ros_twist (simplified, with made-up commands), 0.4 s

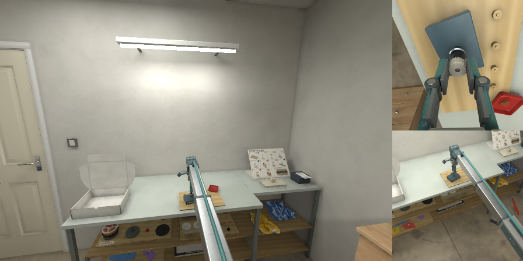R 1062 -129 109, 0 0 -100, 97 -25 0, 24. Base. Camera 44 143 765, 94 -29 -18, -29 -96 0

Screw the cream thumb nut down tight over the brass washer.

twist: {linear: {x: -0.001, y: 0.000, z: -0.001}, angular: {x: 0.02, y: 0.00, z: -2.04}}
gripper: {position: 0.000}
cmd_vel: {linear: {x: 0.000, y: 0.000}, angular: {z: 0.000}}
